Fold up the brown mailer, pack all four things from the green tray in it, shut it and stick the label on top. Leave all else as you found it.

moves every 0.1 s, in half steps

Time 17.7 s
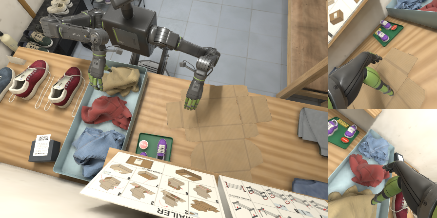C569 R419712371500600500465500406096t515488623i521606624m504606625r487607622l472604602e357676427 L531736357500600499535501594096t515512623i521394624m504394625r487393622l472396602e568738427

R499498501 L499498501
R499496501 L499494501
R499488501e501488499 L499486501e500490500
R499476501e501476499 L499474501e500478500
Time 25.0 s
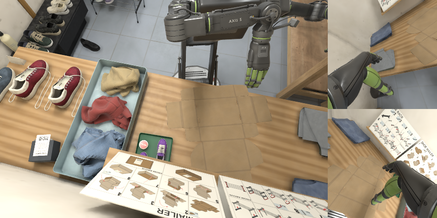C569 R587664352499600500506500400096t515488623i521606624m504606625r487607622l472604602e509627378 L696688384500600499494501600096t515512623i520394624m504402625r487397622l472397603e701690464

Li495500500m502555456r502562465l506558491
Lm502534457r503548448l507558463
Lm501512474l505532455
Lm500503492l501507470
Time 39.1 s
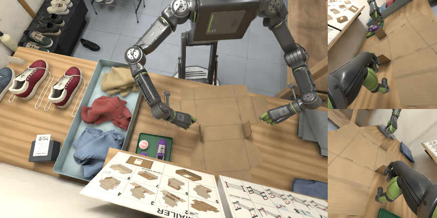C569 R524744324511599498599489487028t516517607i516576607m506544574r490541566l479539560e461689391 L635743330490599496594511532027t516483606i516424607m506457575r490460566l478461560e675713408

R421542549e457502548 L568538568501512499500
R430548551500496500500 L558546572500512500500
R437556556500494500500 L548556570500510500500
R453566552500492500500 L537566560500508500500
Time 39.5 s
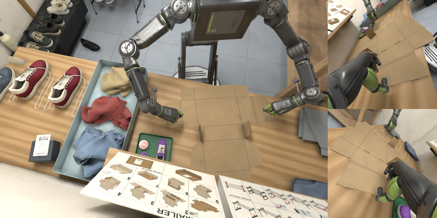C569 R508755335511599499599489490028t516517607i516576607m506544574r490541566l479539560e452690402 L648753345490599497596511524027t516483606i516424607m506457575r490460566l478461560e683715422

R465572545500492500500 L530570549500508500500
R482558524 L517556528
R494538508 L506540510
R500524500 L500526503
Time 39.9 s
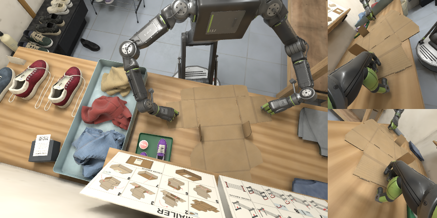C569 R503768341511599499599489494028t516517607i516576607m506544574r490541566l479539560e452695405 L652766351489599497597511521027t516483606i516424607m506457575r490460566l478461560e683718428

R500518500 L500520503
R500510503 L499510501
Rt499500500
hold
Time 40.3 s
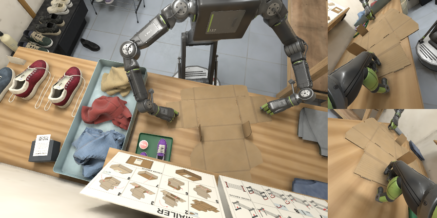C569 R503769341511599499599489493027t516518606i516576607m506544574r490541566l479539560e452696405 L652768351490599497597510521027t516482606i516424607m506457575r490460566l478461560e683718428

L499504501
R503506503
R508502503 L494502502501500501500
R515500505 L489500502
R519498507 L483500502
